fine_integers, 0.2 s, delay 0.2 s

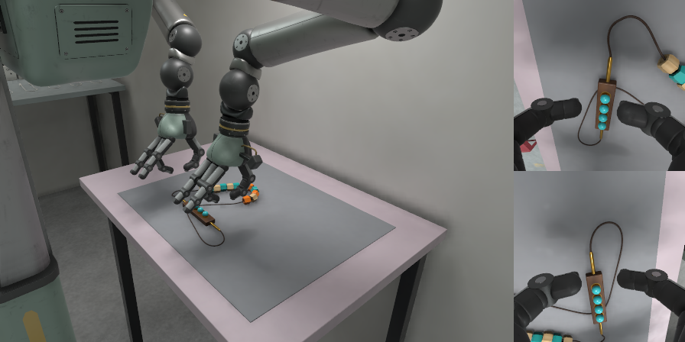R 267 -112 91, -17 1 -99, -98 3 17, 29, tips 0 -24 129, 23 102 130, 0 22 131, -23 99 132. L 269 79 86, -15 -15 -98, 99 -4 -15, 28, tips 0 24 129, 23 -103 129, 0 -22 131, -23 -102 130. Base. Camera -137 -668 487, 60 67 -43, 75 -66 2
26658,-11186,9120,21010,-21692,-1912,2863,0,-2404,12883,2303,10181,12996,0,2229,13092,-2303,9920,13222,26861,7892,8591,22331,21803,-3342,2836,0,2382,12882,2303,-10254,12901,0,-2224,13082,-2303,-10187,12956,0,0,0

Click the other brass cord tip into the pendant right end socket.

26714,-11608,9762,20997,-21650,-1901,2866,0,-2450,12939,2303,10279,12899,0,2240,13083,-2303,10363,12787,27070,11182,9944,23406,22812,-2070,2824,0,2350,12872,2303,-10211,12907,0,-2214,13091,-2303,-10220,12928,7,-10,2
